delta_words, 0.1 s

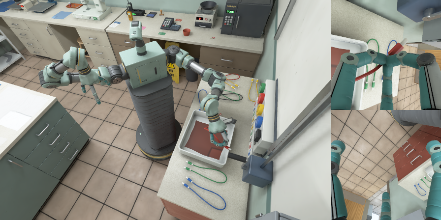R -444 691 683, 0 100 0, 98 0 -18, 142, tips 0 -82 147, 71 41 147, -71 41 147. L 244 893 423, 30 70 -64, 29 -71 -64, 1, tips 0 9 131, 8 -1 134, -8 -1 134. Base. Camera 1132, -6 79 61, 100 8 0

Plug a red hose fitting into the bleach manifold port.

R right 0 L right 28 down 38 away 30 tipaway 1 ccw 11 tipleft 1 close 1t500495498i485506489m515505489 B500500500
